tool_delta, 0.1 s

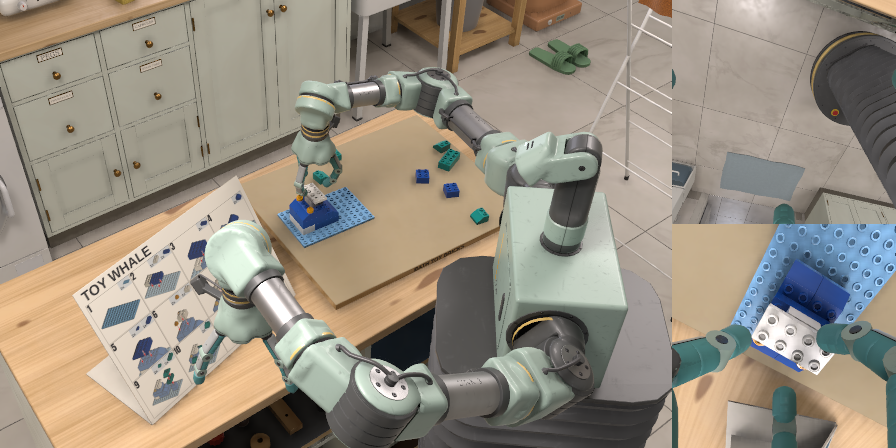R -46 1229 1447, -6 99 10, 51 12 -85, 50, tips 0 -33 146, 29 16 146, -29 17 146. L -126 1054 813, 0 100 0, 10 0 99, 142, tips 0 82 147, 71 -41 147, -71 -41 147. Base. Camera 2253, 1 68 73, 100 -1 0

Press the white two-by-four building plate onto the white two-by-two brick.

R500500502500498481478t500512500i490495500m510494500 B500500500
